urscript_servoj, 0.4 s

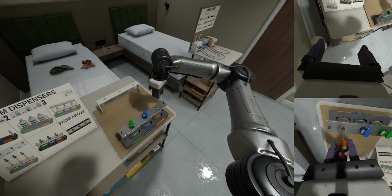R joints 90 74 -75 118 -83 103 -142, 421 -384 243, 0 0 -100, -12 99 0, 28. L joints -6 64 51 135 -77 88 5, 336 398 327, 61 -48 -63, -57 -82 7, 94. Torso joints 332. Base. Head -49 47. Camera 212 -60 621, 44 -51 -74, -76 -66 0
servoj([1.5641, 1.2836, -1.3041, 2.0568, -1.4522, 1.8028, -2.4741]) # right
rq_move(180) # right
servoj([-0.1002, 1.1134, 0.8913, 2.3574, -1.3470, 1.5429, 0.0800]) # left
rq_move(0) # left
set_torso([0.332])
set_base([0.000, 0.000, 0.0000])
set_head([-0.8566, 0.8261])

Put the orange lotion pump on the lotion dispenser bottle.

servoj([1.4875, 1.3059, -1.3744, 2.0823, -1.5364, 1.6826, -2.4773]) # right
rq_move(255) # right
servoj([-0.1033, 1.1071, 0.8910, 2.3596, -1.3512, 1.5436, 0.0765]) # left
set_torso([0.335])
set_base([0.000, 0.000, 0.0001])
